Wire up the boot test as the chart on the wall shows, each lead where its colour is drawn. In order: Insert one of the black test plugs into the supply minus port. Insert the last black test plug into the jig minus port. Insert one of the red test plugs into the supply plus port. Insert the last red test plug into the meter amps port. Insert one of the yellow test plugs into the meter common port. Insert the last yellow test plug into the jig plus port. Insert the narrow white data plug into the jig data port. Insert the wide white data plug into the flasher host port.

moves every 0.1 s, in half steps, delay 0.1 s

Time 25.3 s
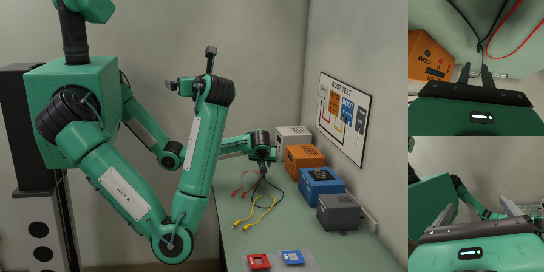C520 R487554511462507592593501538110e480634432 L561668602515574566402501522028e465646587

L498518501497498500500
hold
L498498501500500500500
hold
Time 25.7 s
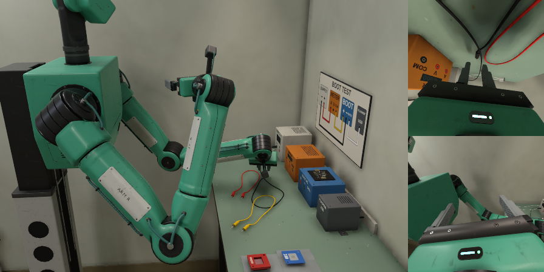C520 R487554511462507592593501538110e480634432 L561670602514574565402501521028e465646586

hold
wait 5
L495500504
hold
L497498503
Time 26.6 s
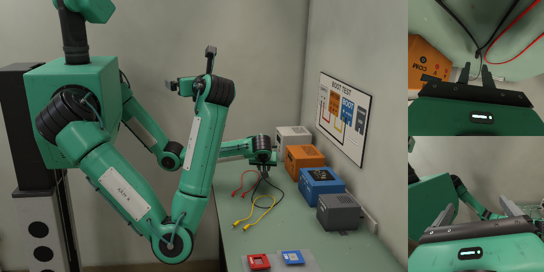C520 R487554511462507592593501538110e480634432 L561670602514574565402501521028e465646586

hold
hold
L504502515500498500492
L510504531
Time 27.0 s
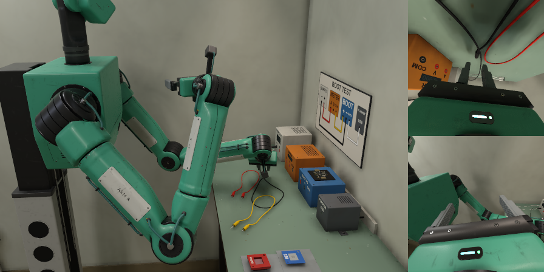C520 R487554511462507592593501538110e480634432 L562670603514574565402501520020e465646587

L517506546500496500500
L516508549
L514516540500498500500
L509526526e511490517
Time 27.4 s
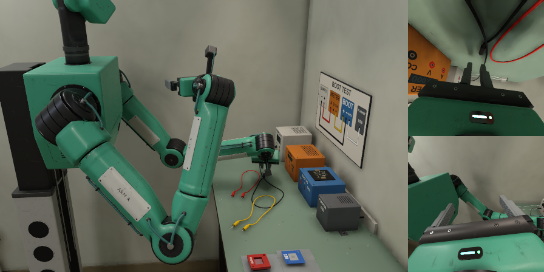C520 R487554511462507592593501538110e480634432 L565673612512574566402500518020e468644590

L503526513
L499522506
L495514494
L490504485
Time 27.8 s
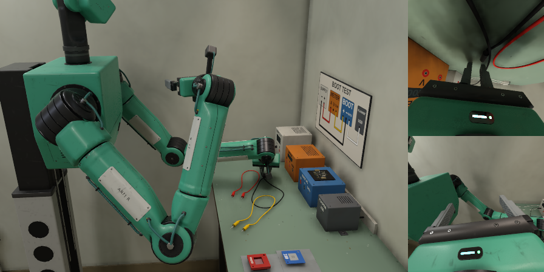C520 R487554511462507592593501538110e480634432 L566678613512574566402500518020e468644591

L486498480
L484498477
L484498474
L489498473
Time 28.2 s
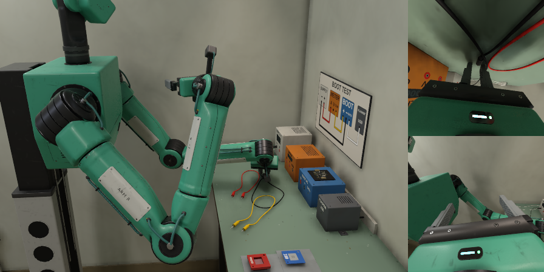C520 R487554511462507592593501538110e480634432 L563678609512574566402500518020e466646589

L491498474
L491498476
L492498481
L496500488
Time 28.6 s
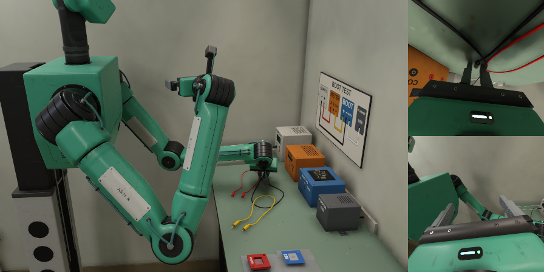C520 R487554511462507592593501538110e480634432 L562678603512574566402500518020e465646586

L498500494
hold
hold
L498498501500500500480
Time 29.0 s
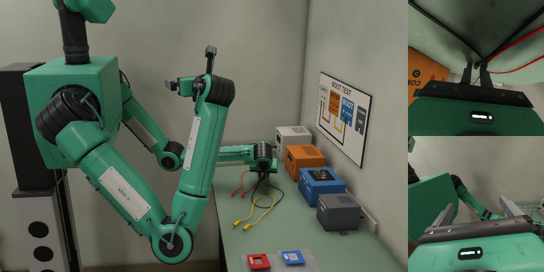C520 R487554511462507592593501538110e480634432 L562678603512574566402500518020e465646586

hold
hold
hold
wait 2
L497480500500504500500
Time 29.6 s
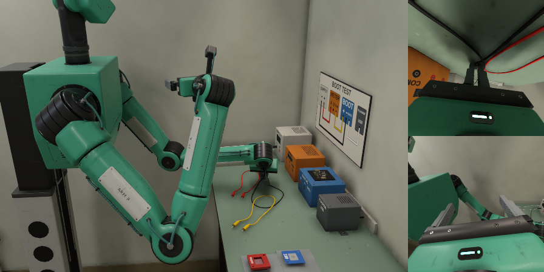C520 R487554511462507592593501538110e480634432 L562678603512574566402500518009e465646586

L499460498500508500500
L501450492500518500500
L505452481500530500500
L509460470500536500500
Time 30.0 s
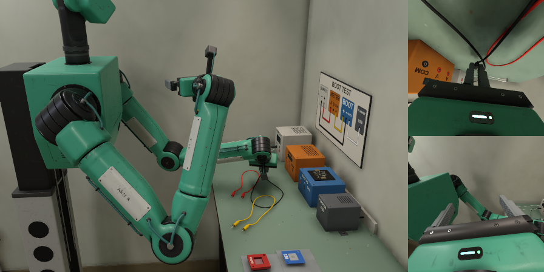C520 R487554511462507592593501538110e480634432 L563670600521574564405500531011e463647588

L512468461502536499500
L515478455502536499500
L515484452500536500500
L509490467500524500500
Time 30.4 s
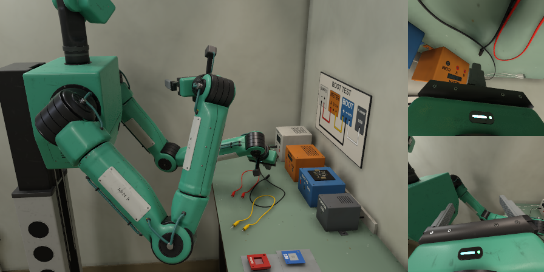C520 R487554511462507592593501538110e480634432 L566665591537574556416500555000e461649589

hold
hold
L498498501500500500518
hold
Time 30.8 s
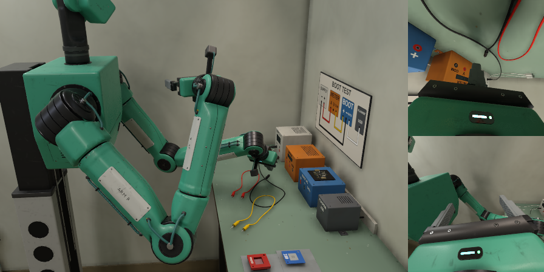C520 R487554511462507592593501538110e480634432 L567664589539574554419500559002e461649589

hold
hold
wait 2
L497498500500500500510
L492488494
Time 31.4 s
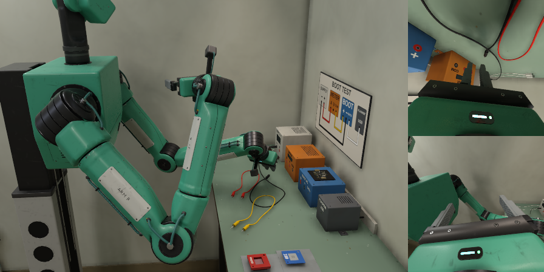C520 R487554511462507592593501538110e480634432 L567664589539574555419500559028e461649589

L485472484
L480460491500498500500
L480456511500496500500
L490478539500494500500
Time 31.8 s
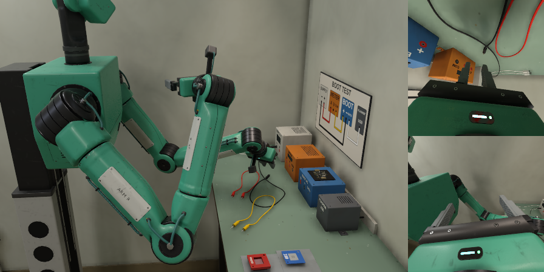C520 R487554511462507592593501538110e480634432 L563657588539574555418500558028e461649588

L507514562500492500500
L512546560500492500500
L509558539499492498500
L501552517499494498500
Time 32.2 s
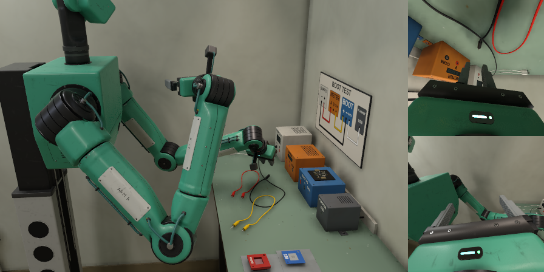C520 R487554511462507592593501538110e480634432 L565665599536574557415500553028e460649592

L498538504
L497522500
hold
hold
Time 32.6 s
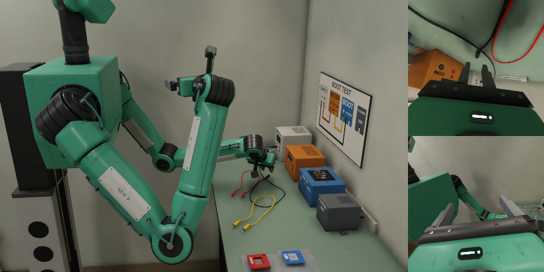C520 R487554511462507592593501538110e480634432 L565670599535574557414500552028e459650591

hold
hold
hold
L500498500
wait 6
L501514502500498503494
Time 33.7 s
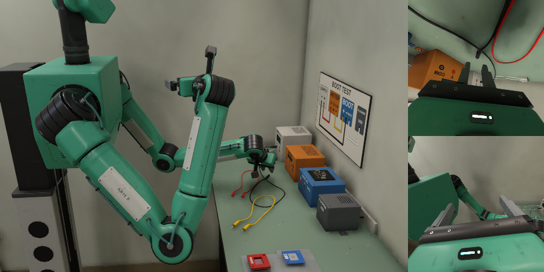C520 R487554511462507592593501538110e480634432 L565670599535574557415500552028e459650591

L504532502500496503500
L504536502e506496501
L500528500
L498516501
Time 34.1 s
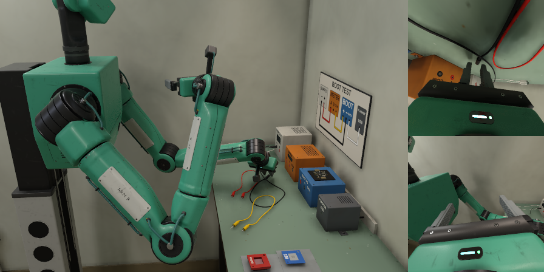C520 R487554511462507592593501538110e480634432 L566676599533575558413499550022e460650591

L497508500
hold
hold
L498498501500500500478
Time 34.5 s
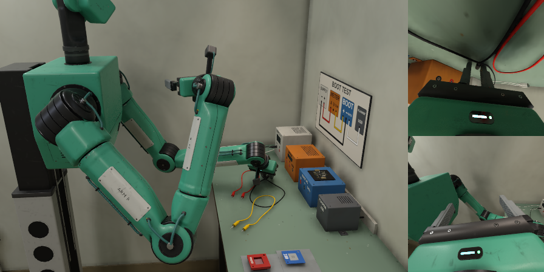C520 R487554511462507592593501538110e480634432 L566678599533575558414499550022e460650591

hold
hold
hold
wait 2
L497478500499504498500
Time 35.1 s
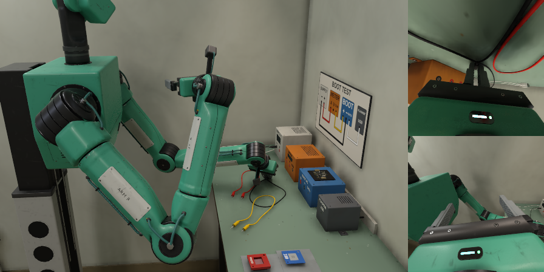C520 R487554511462507592593501538110e480634432 L566678599533575558414499550010e460650591

L499456496500510500500
L503444482500520500500
L509444467502532499500
L511456450502538499500
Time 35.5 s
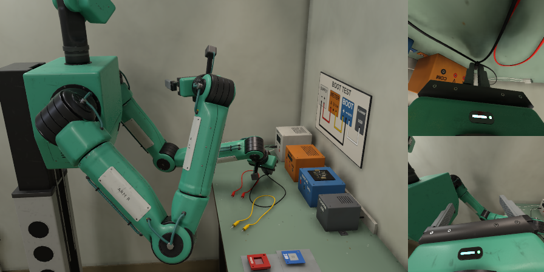C520 R487554511462507592593501538110e480634432 L567670597539575554419500559010e459650593

L513468437502538499500
L514482429500538500500
L516490428500540500500e504496502
L515496426499540498500e505496503
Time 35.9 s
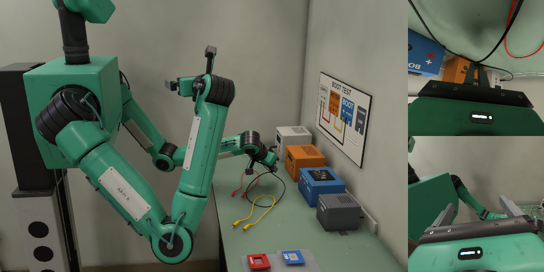C520 R487554511462507592593501538110e480634432 L571664583553574541439499579010e459650593

L513498427499538498500
L515500426500538500500
L517502426500540500500
L519504428500540500500
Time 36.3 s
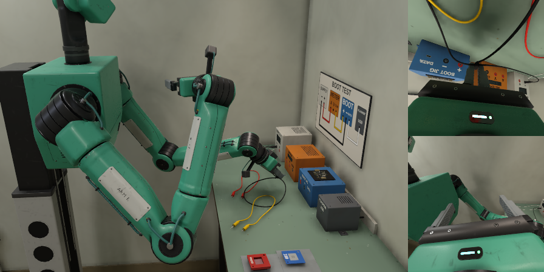C520 R487554511462507592593501538110e480634432 L574664568562574525464499593010e461649592

L521504434499538498500
L524508447499532498500
L525512461500526500500
L522510479500516500500
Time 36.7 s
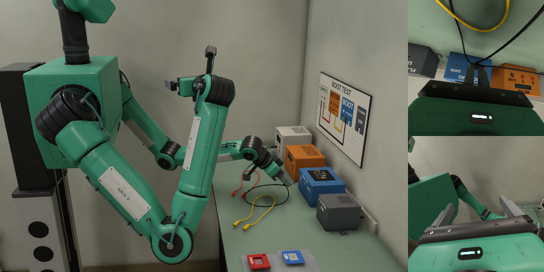C520 R487554511462507592593501538110e480634432 L580667555566574508488500599010e464647591

L519508492
L510506500
hold
hold
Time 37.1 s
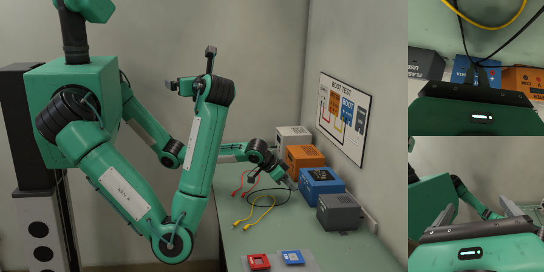C520 R487554511462507592593501538110e480634432 L583669553567574505493500600010e465646591

hold
hold
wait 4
L500498503
L504500507
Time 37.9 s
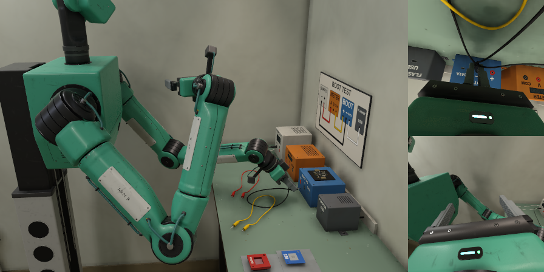C520 R487554511462507592593501538110e480634432 L583669553567574505493500600010e465646591

L506500511500502503500
L506500511
L505500509500500503500
L505500509500500503500
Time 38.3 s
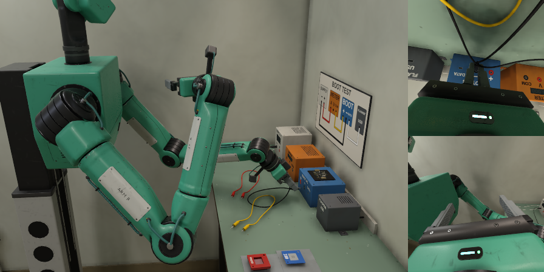C520 R487554511462507592593501538110e480634432 L585669555565575504494500600010e467644591

L506500508500500503500
L508500506
L508498504
L510496502
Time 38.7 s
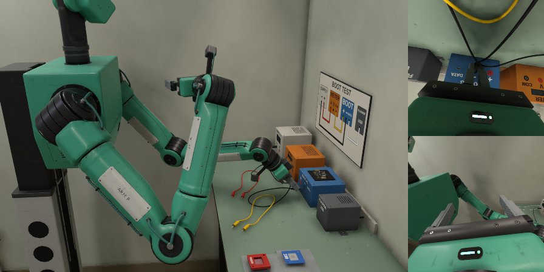C520 R487554511462507592593501538110e480634432 L587670556564576504494500600010e468643591

L510498502
L514498501
L518498503
L524498504
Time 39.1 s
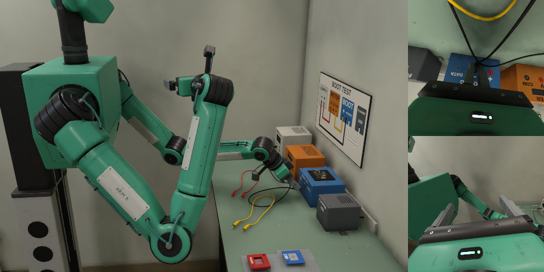C520 R486554511462507592593501538110e480634432 L587669556563578504494500600010e470642590

L528498503
L501500502500500497500
hold
hold
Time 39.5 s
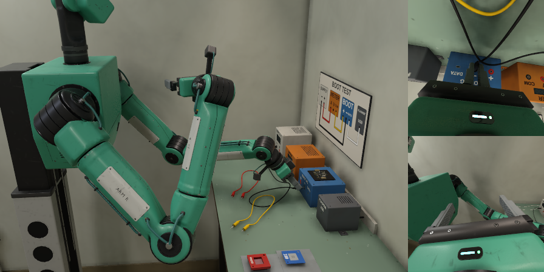C520 R488554511462507592593501538110e480634432 L588669556564577504494500600010e470642590

hold
hold
hold
L493498501499500498500
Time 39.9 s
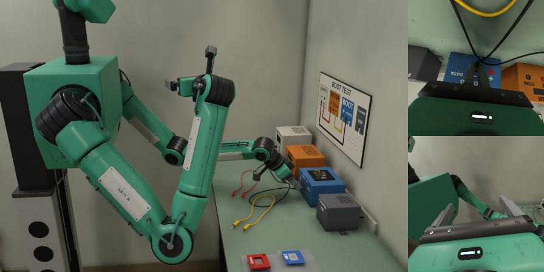C520 R487554511462507592593501538110e480634432 L588669556564577504494500600010e470642591

L490498500
hold
hold
L498498501
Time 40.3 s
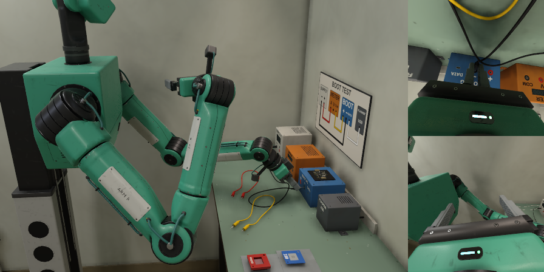C520 R487554511462507592593501538110e480634432 L587669556564576504494500600010e468643591

hold
hold
hold
L496498501
hold
L497498503
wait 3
L490498500
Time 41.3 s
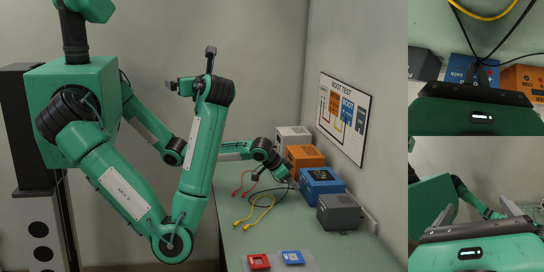C520 R487554511462507592593501538110e480634432 L587670556564576504494500600010e468643591

L483496498
L480494491502500496500
L482492484502498493500
L487494485
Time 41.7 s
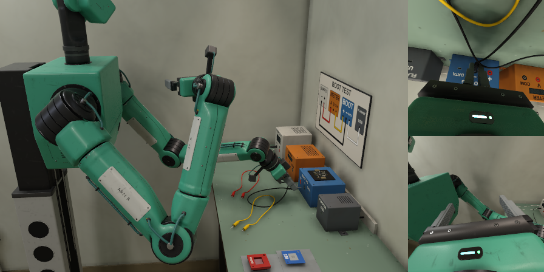C520 R487554511462507592593501538110e480634432 L583669555566575505493499600010e466646591

hold
hold
L498498501499502498500
hold
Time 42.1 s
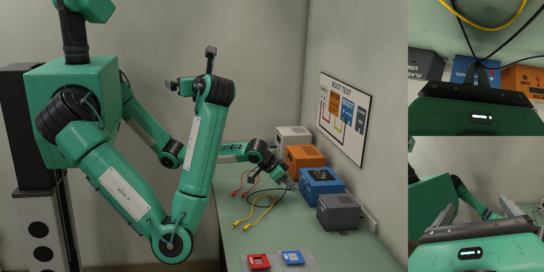C520 R487554511462507592593501538110e480634432 L583669553567574505493500600010e465646590

hold
L498498501
hold
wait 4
L501498504500500503500
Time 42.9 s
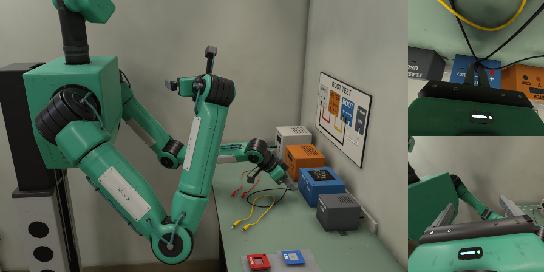C520 R487554511462507592593501538110e480634432 L583669554567574504494500600010e465646591

L504500507499500506500
L508500509499500506500
L508500509499500506500
L505500509499500506500
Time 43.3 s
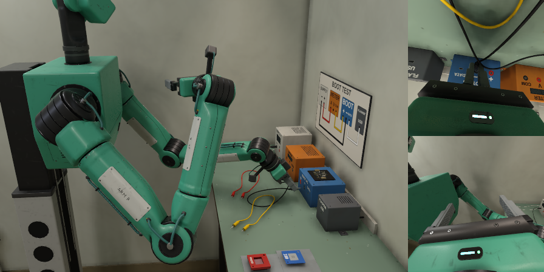C520 R487554511462507592593501538110e480634432 L585669555564577504494500600010e467644591

L505500509499500506500
L506500508
L508498504
L508498504
